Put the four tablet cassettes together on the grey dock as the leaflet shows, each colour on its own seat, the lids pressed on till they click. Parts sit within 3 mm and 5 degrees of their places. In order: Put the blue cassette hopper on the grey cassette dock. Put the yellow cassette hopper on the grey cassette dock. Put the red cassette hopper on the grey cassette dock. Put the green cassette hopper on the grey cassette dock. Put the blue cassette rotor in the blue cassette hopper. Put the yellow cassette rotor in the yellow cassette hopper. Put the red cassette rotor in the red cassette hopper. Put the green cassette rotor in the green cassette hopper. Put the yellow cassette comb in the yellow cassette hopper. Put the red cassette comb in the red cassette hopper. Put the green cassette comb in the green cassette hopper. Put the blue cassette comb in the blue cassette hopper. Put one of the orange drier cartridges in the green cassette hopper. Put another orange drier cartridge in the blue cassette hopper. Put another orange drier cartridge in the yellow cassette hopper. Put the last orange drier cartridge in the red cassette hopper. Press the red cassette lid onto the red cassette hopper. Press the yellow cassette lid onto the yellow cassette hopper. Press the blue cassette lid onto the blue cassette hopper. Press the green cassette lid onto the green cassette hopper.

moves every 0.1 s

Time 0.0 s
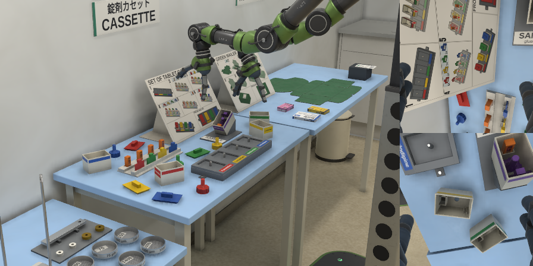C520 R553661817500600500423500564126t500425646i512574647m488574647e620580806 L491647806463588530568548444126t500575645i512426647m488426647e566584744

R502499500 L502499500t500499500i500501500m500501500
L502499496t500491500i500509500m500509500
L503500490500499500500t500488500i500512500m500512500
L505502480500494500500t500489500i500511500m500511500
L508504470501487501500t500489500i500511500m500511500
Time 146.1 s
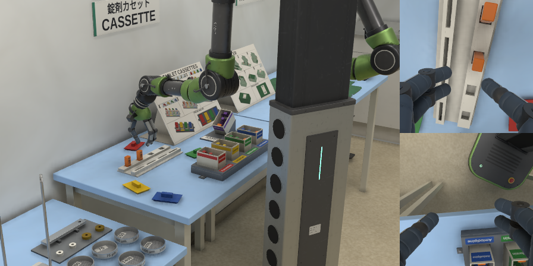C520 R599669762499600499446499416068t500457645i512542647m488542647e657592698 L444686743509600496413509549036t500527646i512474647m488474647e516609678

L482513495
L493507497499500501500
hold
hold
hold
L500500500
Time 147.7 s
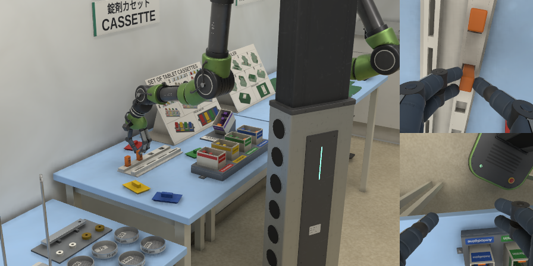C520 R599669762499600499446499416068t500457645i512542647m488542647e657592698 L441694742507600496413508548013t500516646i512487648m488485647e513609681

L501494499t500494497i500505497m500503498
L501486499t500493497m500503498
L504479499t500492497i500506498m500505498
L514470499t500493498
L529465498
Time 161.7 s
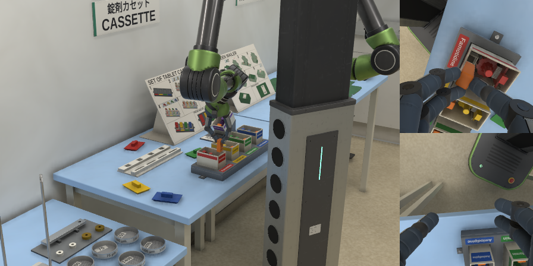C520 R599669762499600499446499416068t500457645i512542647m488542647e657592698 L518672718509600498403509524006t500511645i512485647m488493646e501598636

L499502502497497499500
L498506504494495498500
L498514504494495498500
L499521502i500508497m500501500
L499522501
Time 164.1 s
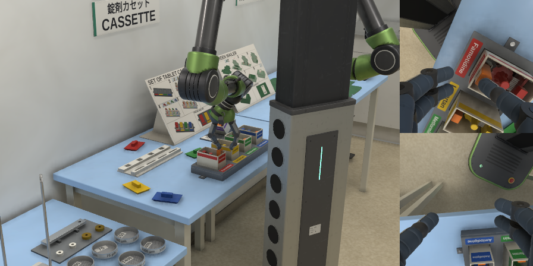C520 R599669762499600499446499416068t500457645i512542647m488542647e657592698 L524679717510599493402512518029t500523645i512477647m488477647e500600642

L500530499
L501532498
L501527498t500503502
hold
Lt500505504
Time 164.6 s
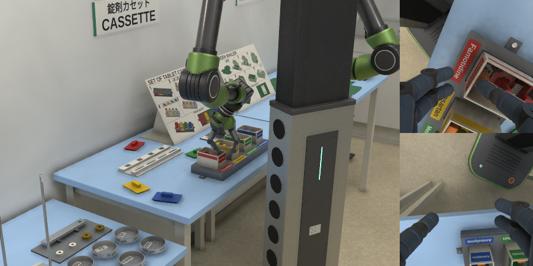C520 R599669761499600500446499416068t500457645i512542647m488542647e657592698 L523685717508599493402509518026t500520642i512477647m488477647e501601644

Lt500507505
hold
Lt500508506
L501506499499500497500t500511506i500499500m500498500
L499490501500500499500t500512506
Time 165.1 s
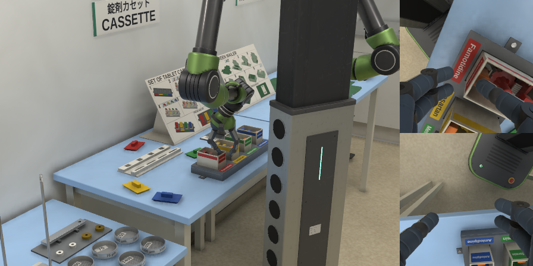C520 R599669762499600500446499416068t500457645i512542647m488542647e657592698 L523685717507600493402508518027t500521644i512477647m488477647e501601644

L489477508501500500500t500513505
L473469520502501500500t500511503
L458470531503501499500t500499499
L446479538503501499500t500494497
L439489543504502499500
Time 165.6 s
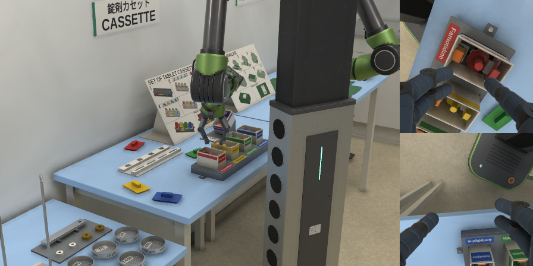C520 R599669762499600499446499416068t500457645i512542647m488542647e657592698 L512675726508600496402509519037t500530647i512476647m488475647e511602641

L435497545505502500500t500496498
L434503547505502500500
L433506547505502500500
L433509547505502500500
L434511546505502500500
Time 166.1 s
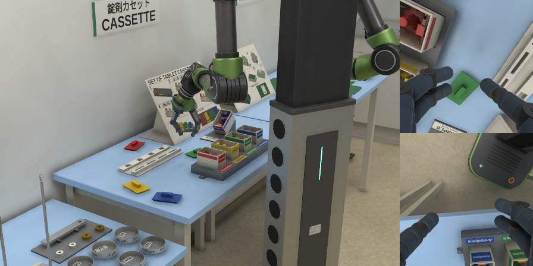C520 R599669762499600499446499416068t500457645i512542647m488542647e657592698 L488675743510599501403510522033t500526645i512476647m488475647e523607659

L435513546505502500500
L435515546505502500500
L436517546505502500500
L436518546505502500500
L437520545505502500500
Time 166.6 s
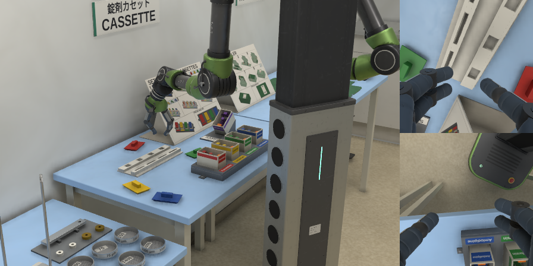C520 R599669762499600499446499416068t500457645i512542647m488542647e657592698 L458682765512599508404509526033t500526645i512476647m488475647e513609684

L437522544505502500500
L442523541504502500500
L448523537504502500500
L461521529503501500500
L475518519
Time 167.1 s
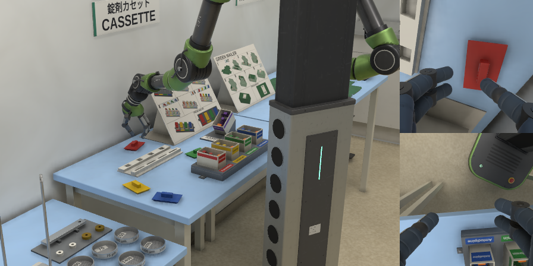C520 R599669762499600499446499416068t500457645i512542647m488542647e657592698 L434692782513598513405509529033t500526645i512476647m488475647e493601707

L487512509
L495506503
hold
hold
hold
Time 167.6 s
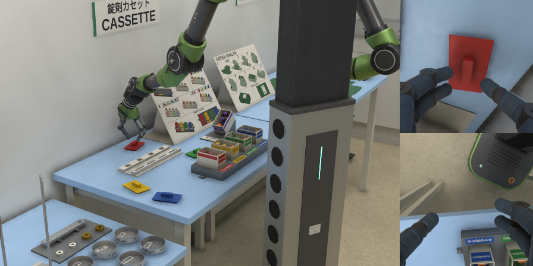C520 R599669762499600499446499416068t500457645i512542647m488542647e658592698 L431696784513598514405509529033t500526645i512476647m488475647e488597713

hold
L501506499t500496500i500505500m500504500
L501511498501501500500t500495500i500506500m500505500
L501515498t500495500m500505500
L501514498t500495500i500506500m500505500
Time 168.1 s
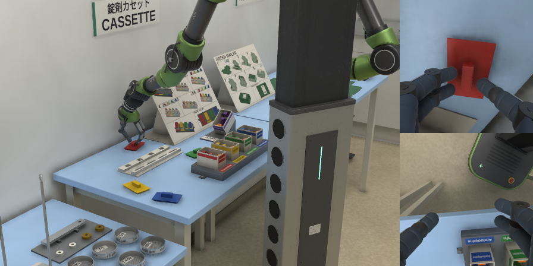C520 R599669762499600499446499416068t500457645i512542647m488542647e657592698 L431699784513598514405508530023t500521645i512481647m488480647e487596714

L501509499t500495500i500506500m500505500
Lt500495500i500506500m500505500
Lt500495500i500506500m500505500
Lt500495500i500501499m500505500
L501498499t500495500m500505500
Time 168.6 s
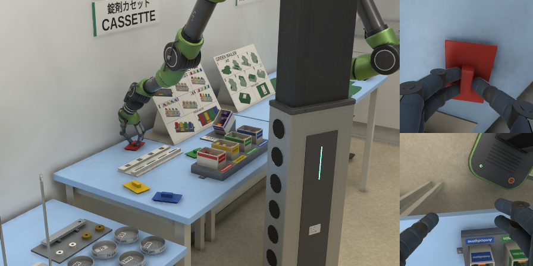C520 R599669762499600499446499416068t500457645i512542647m488542647e657592698 L431701784513598514405508530012t500515646i512486647m488486647e485595716

L501495499500499500500t500498499i500503499m500502499
L503490497500496500500t500495498i500508498m500505498
L507486495501491500500t500491496i500511497m500508497
L513483490502482501500t500489495m500508496
L519480485504474502500m500508497
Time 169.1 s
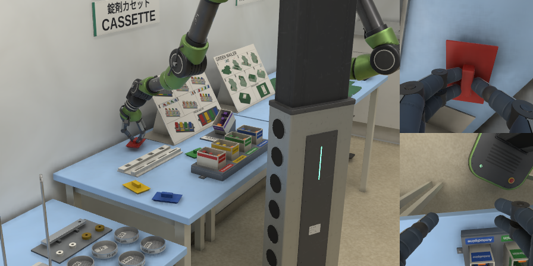C520 R599669762499600499446499416068t500457645i512542647m488542647e657592698 L433696782511598517402508517009t500514645i512488647m488487646e491599711

L523480481505466502500i500509497
L525480480506462502500
L526483479506459501500
L527484479506458501500
L527486479507458500500
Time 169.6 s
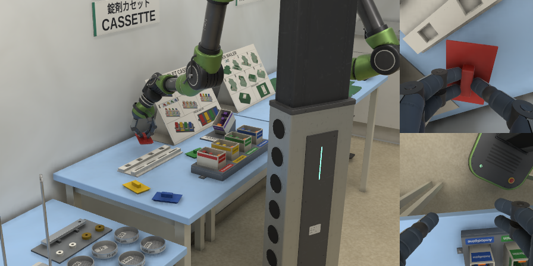C520 R599669762499600499446499416068t500457645i512542647m488542647e657592698 L444689774495596527408506462009t500513645i512487647m488487647e505606697

L527487479508458499500
L527488479508459498500
L528488479508459498500
L528488479509459497500
L527489479509458496500
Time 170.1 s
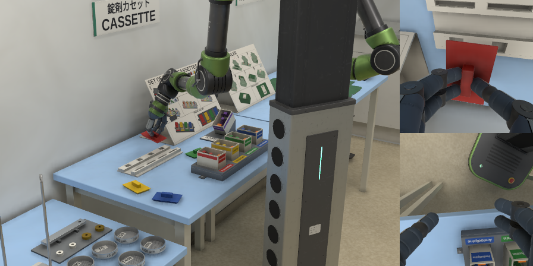C520 R599669762499600499446499416068t500457645i512542647m488542647e657592698 L455684765479593531446516417009t500513645i512487647m488487647e512608688

L527490479510459495500
L527491479510459495500
L527491479511459494500
L527491479511459493500
L527491479511460492500
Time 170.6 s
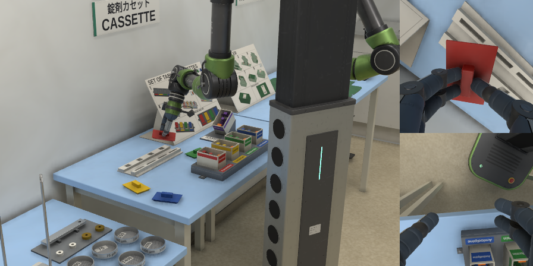C520 R599669762499600499446499416068t500457645i512542647m488542647e657592698 L466680757468590530503532405009t500513645i512487647m488487647e516609679

L526491480511460491500
L526492479511460490500
L526492480510460489500
L526492479509460488500
L526492480508460487500
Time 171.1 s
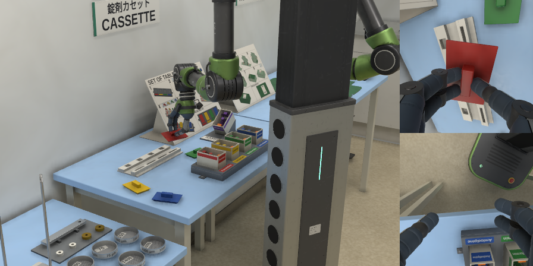C520 R599669762499600499446499416068t500457645i512542647m488542647e657592698 L477676748465591523559540430009t500513645i512487647m488487647e520609670

L526493480506460486500
L526493480505460485500
L525494480502460485500
L525495480500460484500
L525495481499460485500
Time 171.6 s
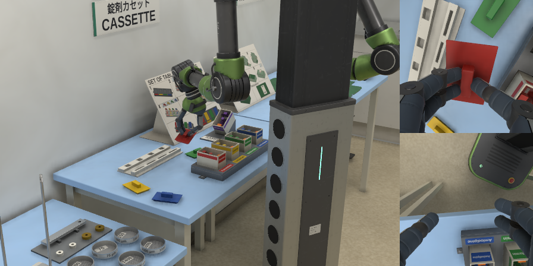C520 R599669762499600499446499416068t500457645i512542647m488542647e657592698 L489674740476597509594526479009t500513645i512487647m488487647e524607663

L525496480497459485500
L525496480496459486500
L525497480495459487500
L525498481495459489500
L525499481494459490500
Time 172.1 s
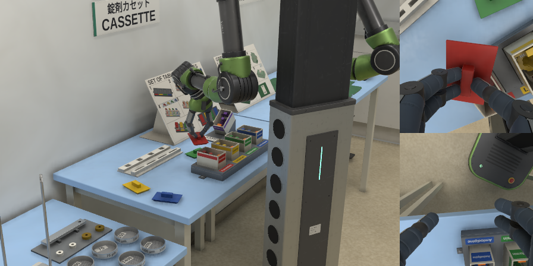C520 R599669762499600499446499416068t500457645i512542647m488542647e657592698 L500673731493600494593508536009t500513645i512487647m488487647e530605656

L525502480493459492500
L524504481493459493500
L523507482493463495500
L519509485494468496500
L514511489496477498500
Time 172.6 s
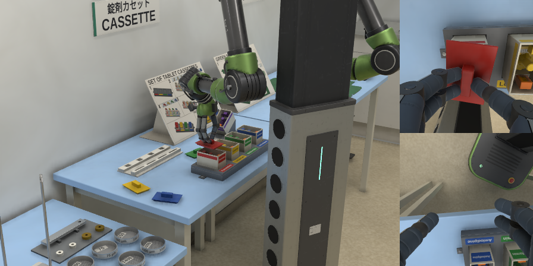C520 R599669762499600499446499416068t500457645i512542647m488542647e657592698 L509675724507599484565507576009t500513645i512487647m488487647e535602646

L508512493498486499500
L504509496499493500500
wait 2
L500500500
hold
Li500510496m500509496
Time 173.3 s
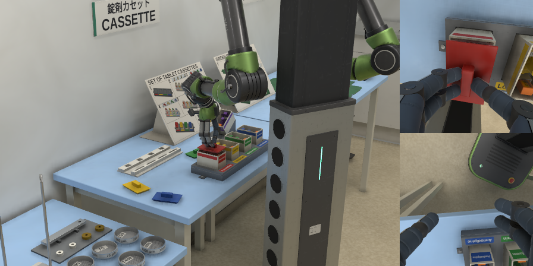C520 R599669762499600499446499416068t500457645i512542647m488542647e657592698 L511678722510598484554508584009t500513645i512487647m488487647e535600643

L500501500500500501500
L500502500500500503500
L500505500500500504500
L500509500
L500512500
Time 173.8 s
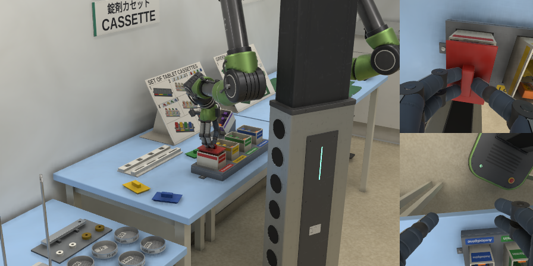C520 R599669762499600499446499416068t500457645i512542647m488542647e657592698 L511679722507598483554510584009t500514645i512488647m488487646e534600642

L499513500
L499514500
L499517500
L500518499
L499518499
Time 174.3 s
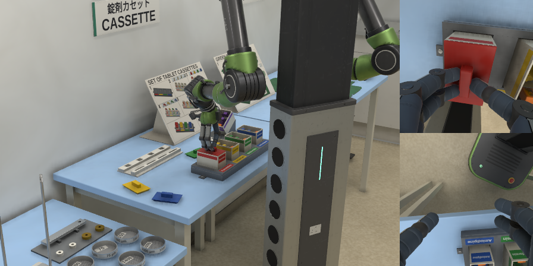C520 R600669761499600500446499416068t500457645i512542647m488542647e657592698 L511682723506599484553510584009t500512643i512486646m488486646e533600643

hold
hold
hold
hold
L499509499t500494499i500509499m500508498
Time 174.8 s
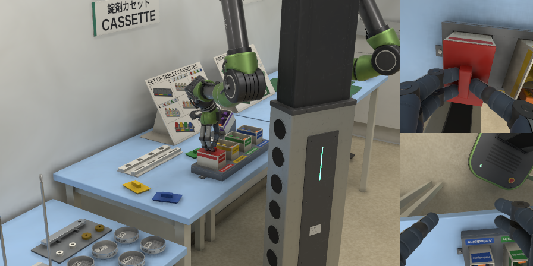C520 R600670761499600500446499416068t500457645i512542647m488542647e657592698 L511682723505599485553510584009t500511643i512485645m488485646e533601643

L500502500500500500500t500498500i500503500m500503500
L500500500t500501500i500499500m500499500
L500500500t500502500i500498500m500498500
L500497500t500504500i500497500m500497500
L499494501t500505500i500496500m500496500
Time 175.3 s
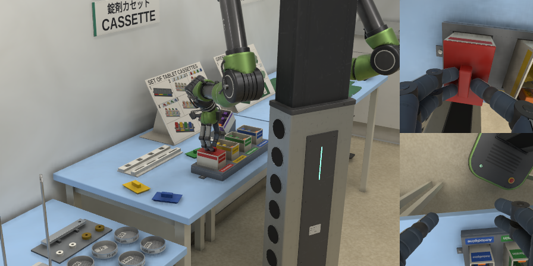C520 R599669762499600499446499416068t500457645i512542647m488542647e657592698 L511682723505599484553510584015t500514643i512483646m488482647e533600642

L493487504502501502500t500510501i500493500m500493499
L483484508504501504500t500509502m500494500
L466487510504503507500t500507502i500496501
L450493508504504509500t500504501
L437502502502505510500
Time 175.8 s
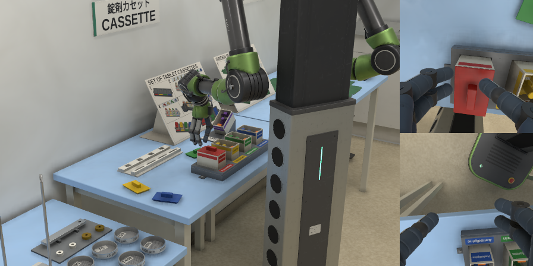C520 R599669762499600499446499416068t500457645i512542647m488542647e657592698 L499677726497599489555510583031t500524645i512476647m488476647e536601645

L431508495500506509500i500499500
L430513486498507508500
L431515479497507506500
L434516471497507505500
L436517465497507503500
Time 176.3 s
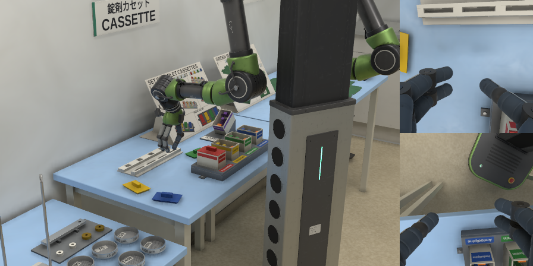C520 R599669762499600499446499416068t500457645i512542647m488542647e657592698 L470682719487598488562517577032t500525645i512475647m488476647e537606663

L441518458498508501500
L445518453499508499500
L451519447501508497500
L457519444502507496500
L468518445504506494500
